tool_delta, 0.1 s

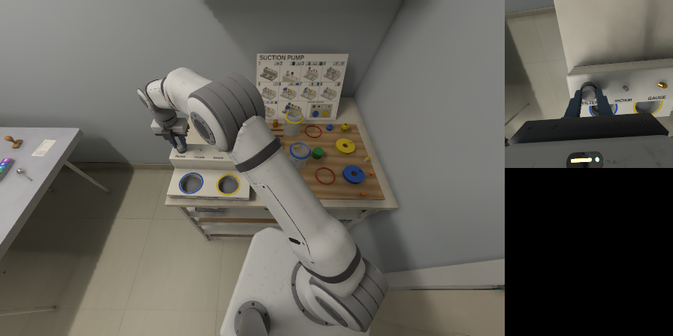R -281 575 474, 0 100 -1, 100 0 -4, 26. Base. Head 20 57. Camera 717, 0 84 54, 100 0 0

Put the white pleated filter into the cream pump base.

R501500505500500500474 B500500500
